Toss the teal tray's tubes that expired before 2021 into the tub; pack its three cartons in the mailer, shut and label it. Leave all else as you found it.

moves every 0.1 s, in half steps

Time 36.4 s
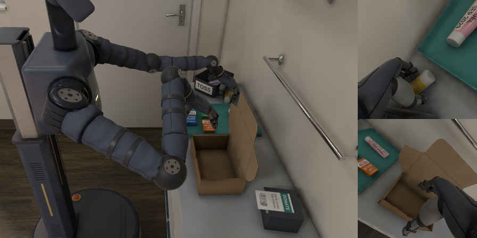C536 R526657461500600500599500514096t515488623i521606624m504606625r487607622l472604602e501641384 L580702583509599511404506526041t515482624i521426626m504426626r488424621l472423609e477650566

Lm500506500l500506500
Lt500496500i500506500m500506500r500505500l500506500
Lt500496500i500506500m500506500r500505500l500505500
Lt500501500i500506500m500501500l500505500
Lt500499500i500501500m500502499r500505500l500506500
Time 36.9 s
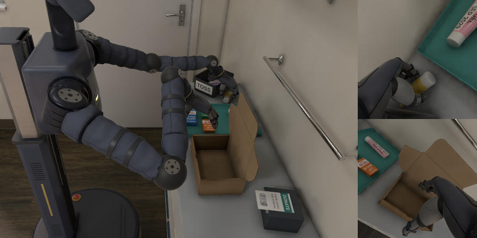C536 R526657461500600500599500514096t515488623i521606624m504606625r487607622l472604602e501641384 L580702583509599511404506526033t515480625i521433626m504430626r488431621l472431609e477650566

Lt501492499i500503499m500503499r500507500l500505500
Lt502484497i500505498m500505498
Lt502480495i500508497m500506498r500502499
Lr500504499
Li499508498m500506498l500502500
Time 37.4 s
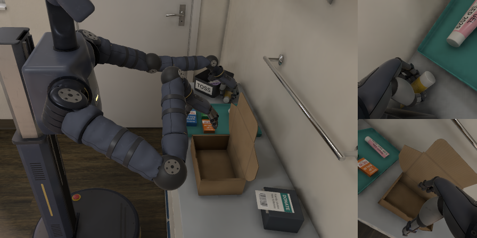C536 R526657461500600500599500513096t515488623i521606624m504606625r487607622l472604602e501641384 L580702583509599511404506526030t515478624i521434625m504431626r487433622l472436609e477650566

Lt501482496i499509498m500507498r501503499
Lr501504499
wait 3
L504478495
L507456493
L503434493
